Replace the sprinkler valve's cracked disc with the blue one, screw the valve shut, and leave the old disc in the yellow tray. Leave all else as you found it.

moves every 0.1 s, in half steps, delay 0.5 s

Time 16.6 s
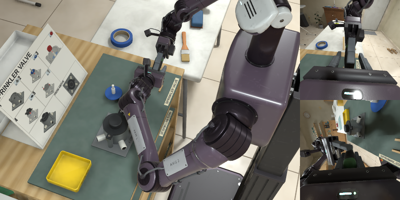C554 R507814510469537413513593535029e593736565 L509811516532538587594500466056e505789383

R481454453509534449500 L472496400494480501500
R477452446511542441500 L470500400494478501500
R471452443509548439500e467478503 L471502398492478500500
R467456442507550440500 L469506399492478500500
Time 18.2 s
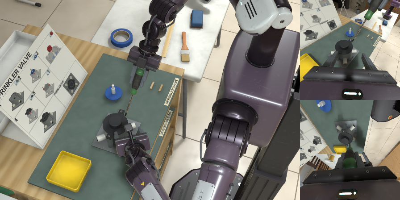C554 R487791475471587461590510457029e557721556 L480816439478557579596498528076e524751318

R454504457510572473500e450468371 L494508482498490500500
R461516461510574480500e461488375
R472524467511568486500e471506389
R479526473512556492500e479520409 L503498503
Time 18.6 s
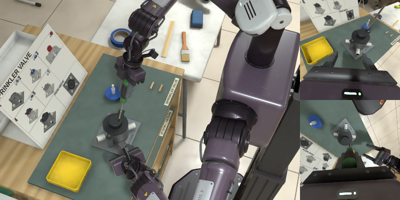C554 R478788464480595477562494421029e533713535 L472824426463562569588499548076e525745316

R490526481509540496500
R497524493504520499500
R500518500500506500500
hold
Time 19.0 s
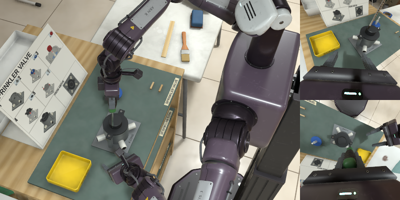C554 R466790452497600493502493400029e522705508 L469829419456564563582499558076e525744316

hold
R504498499500500500500
hold
hold
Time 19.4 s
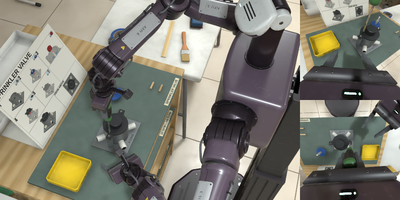C554 R463796447500600500471501404029e519710495 L469829419456564563582499558076e525744316

hold
R505498505
R505498507 L503498505
R505498507 L503498507
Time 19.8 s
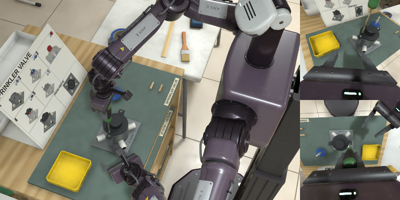C554 R462797448500600500470500404029e518710494 L469828419456564563582499557076e525744316

hold
hold
R502504498
R500510498
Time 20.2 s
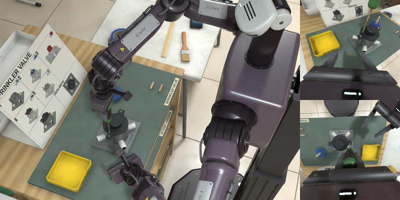C554 R463797448500600500470500404029e518710494 L469829419456564563582499557076e525744316

R500516498
R502518500500494500500 L504498501
R504512501500456500500
R504512501500416500500
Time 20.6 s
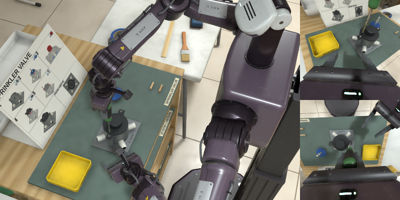C554 R463797448500600500470500404029e518710495 L469829420456564563582499557076e525745316

R506512501500400500500e505480487
R506512501500396500500e507476487
R505512503500394500500e506480483
R505512503500392500500
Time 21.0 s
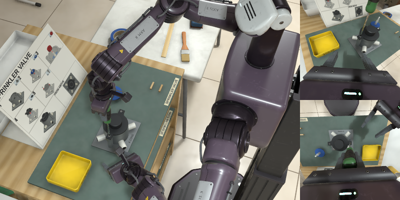C554 R462799448500600500472500404029e518712494 L469828420456564563582500557076e525745316

R503512503500394500500e501494486
R506512499502394500500e497504487
R506510499502394500500e498506491
R505510503500396500500e497508495
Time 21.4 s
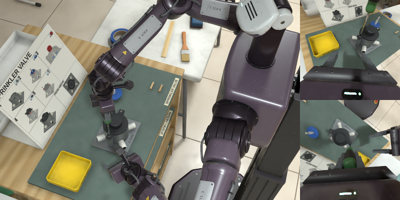C554 R462799448500600500539500408029e519707492 L469828420456564563582500557076e525745316

R505510503500396500500e497508497
R506510501500394500500e497506495
R505510503500394500500e497506493
R502510500500394498500e498510498
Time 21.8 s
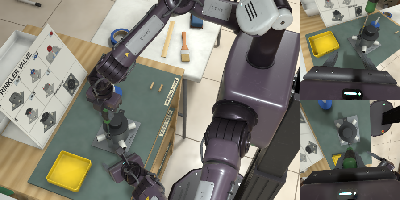C554 R462800448500600500593500464029e520704490 L469828420456564563582500557076e525745316

R505510503500394500500e495510497
R506510501500394500500e498504498
R505510505498394500500e497506497
R504510501500396498500e499508496
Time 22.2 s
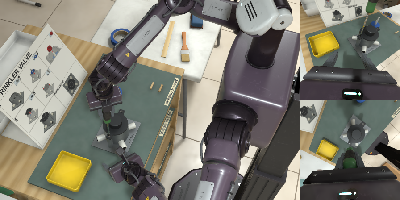C554 R462800447500600500595500531029e520703490 L469828420456564563582500557076e525745316

R506510501500396500500e497508495
R506510501500394500500e497508497
R502510502498394498500e496512499
R501510504498394498500e497508495
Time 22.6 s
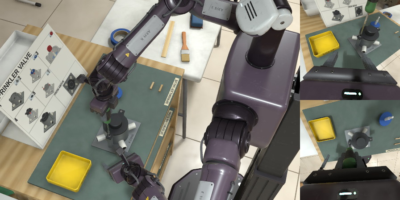C554 R462799448500600501535500594029e521703490 L469828420456564563582500557076e525745316

R506510501500396500500e498504498
R508510502500396502500e497506497
R506510501500394500500e497510497
R504510501500394498500e497510495
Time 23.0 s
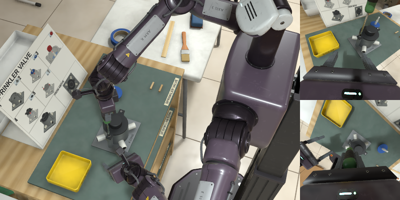C554 R462799448500600501458499591029e521703490 L469828420456564563582500557076e525745316

R504510501500394498500e500502490
R506510501500402500500e503494488
R506510501500438500500e502496490
hold
